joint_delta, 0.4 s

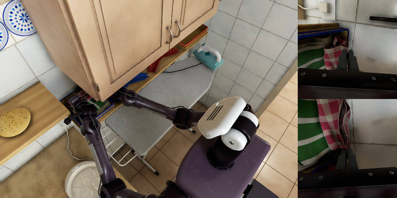R joints 44 -5 -28 70 8 -55 -71, 778 -5 1248, 85 13 -52, 52 0 85, 3. L joints 44 11 -26 77 -7 -57 -56, 783 128 1248, 86 -3 -52, 52 0 86, 4. Torso joints 945. Base. Camera 57 302 2140, 41 -42 -81, -73 -68 -2

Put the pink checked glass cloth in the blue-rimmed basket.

R501476540488462401502497 L499453575478410400504497 B500500500
